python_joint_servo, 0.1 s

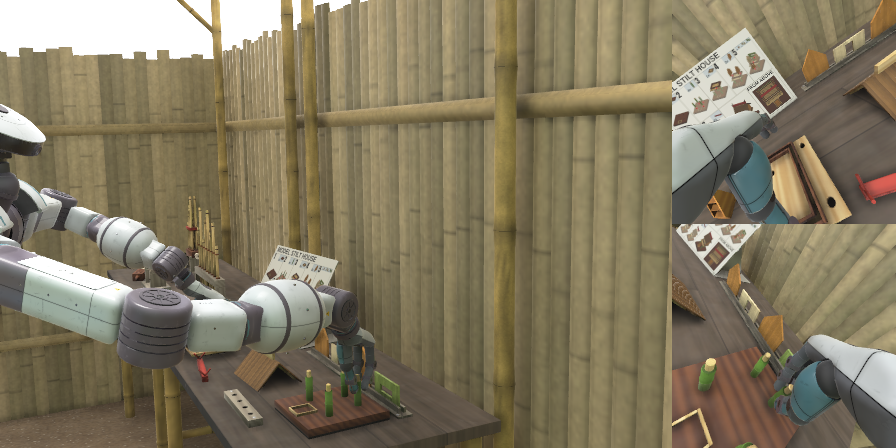R joints 98 34 -81 73 82 -46 -9, 902 -106 78, 2 2 -100, 71 70 3, 6, tips 21 44 153, 34 71 155, 9 70 154. L joints 98 89 -96 122 41 -50 67, 581 483 67, -2 0 -100, -98 -22 2, 119, tips 21 37 138, 30 -152 138, 6 -153 140. Torso joints 449. Base. Camera 535 -1655 672, 20 97 -13, 98 -21 -3
right.servo_j([1.715, 0.601, -1.416, 1.281, 1.423, -0.804, -0.152])
right.gripper.move(0.006)
right.move_thumb(0.021, 0.044, 0.153)
right.move_index(0.034, 0.071, 0.155)
right.move_middle(0.009, 0.070, 0.154)
left.servo_j([1.704, 1.548, -1.671, 2.123, 0.721, -0.866, 1.161])
left.gripper.move(0.119)
left.move_thumb(0.021, 0.037, 0.138)
left.move_index(0.030, -0.152, 0.138)
left.move_middle(0.006, -0.153, 0.140)
torso.move(0.449)
base.move(0.000, 0.000, 0.000)

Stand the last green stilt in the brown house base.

right.servo_j([1.716, 0.598, -1.416, 1.276, 1.427, -0.808, -0.157])
right.gripper.move(0.000)
right.move_thumb(0.021, 0.043, 0.153)
right.move_index(0.033, 0.071, 0.155)
right.move_middle(0.008, 0.070, 0.154)
left.servo_j([1.676, 1.537, -1.683, 2.111, 0.679, -0.843, 1.194])
left.move_thumb(0.021, 0.038, 0.137)
left.move_middle(0.006, -0.152, 0.139)
